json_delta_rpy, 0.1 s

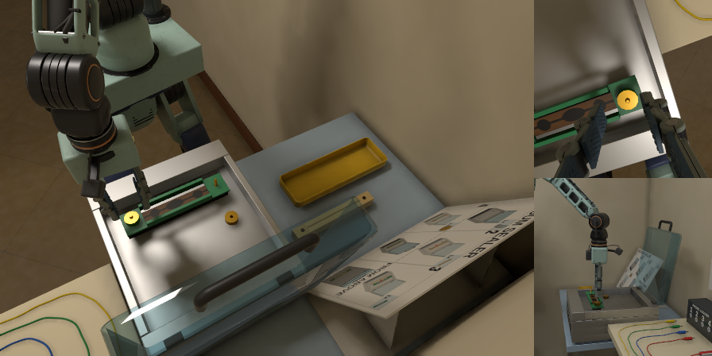R 390 -190 200, 0 1 -100, -25 -97 -1, 43. Base. Camera 820 -252 805, -43 39 -81, 63 77 4

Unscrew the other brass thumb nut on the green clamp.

{"arm": {"position": {"x": -0.2, "y": -0.8, "z": 0.1}, "rotation": {"roll": 0.2, "pitch": 0.2, "yaw": -1.1}}}
